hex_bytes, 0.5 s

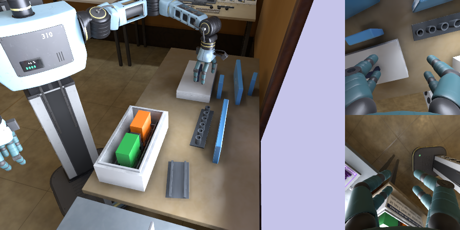R -466 544 427, 0 100 0, -56 0 83, 41, tips 19 -29 131, 19 29 131, -19 29 131, -19 -29 131. L 146 569 917, -1 100 0, -52 -1 -85, 91, tips 18 54 131, 19 -54 131, -19 -54 131, -19 53 131. Base. Camera 735, 0 66 75, 100 0 0

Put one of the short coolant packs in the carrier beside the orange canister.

7FC7FE800800800800A128008008008008008008008008008008008009784398987E980156B2D6800800800800800800800800800800800800800800800
